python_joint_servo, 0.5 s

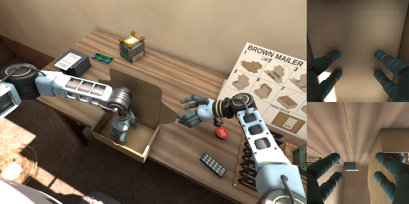R joints 95 48 -110 69 -29 67 1, 562 -179 961, -1 77 -64, -100 -1 0, 55, tips 18 -36 131, 19 36 131, -19 37 131, -19 -36 131. L joints 77 19 -90 96 -103 87 76, 426 8 857, 0 0 -100, 100 -3 0, 55, tips 19 35 131, 19 -36 131, -19 -36 131, -19 36 131. Torso joints 674. Base. Camera 172 -205 1512, 55 22 -81, 43 -90 5
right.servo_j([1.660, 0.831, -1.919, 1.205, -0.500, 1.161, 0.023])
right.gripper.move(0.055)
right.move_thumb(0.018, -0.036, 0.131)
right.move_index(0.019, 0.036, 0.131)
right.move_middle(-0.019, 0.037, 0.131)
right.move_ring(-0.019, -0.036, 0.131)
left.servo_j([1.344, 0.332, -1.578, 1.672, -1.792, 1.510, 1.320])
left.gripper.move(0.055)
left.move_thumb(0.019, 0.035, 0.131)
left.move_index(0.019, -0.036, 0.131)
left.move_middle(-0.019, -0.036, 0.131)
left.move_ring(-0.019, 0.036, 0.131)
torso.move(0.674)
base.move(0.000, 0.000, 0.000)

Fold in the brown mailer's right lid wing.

right.servo_j([1.702, 0.958, -1.940, 1.450, -0.555, 1.055, 0.102])
right.gripper.move(0.056)
right.move_middle(-0.019, 0.037, 0.132)
left.servo_j([1.327, 0.334, -1.593, 1.661, -1.809, 1.488, 1.311])
left.gripper.move(0.040)
left.move_thumb(0.018, 0.038, 0.132)
left.move_index(0.019, -0.029, 0.132)
left.move_middle(-0.019, -0.041, 0.132)
torso.move(0.673)
base.move(0.000, 0.000, 0.001)
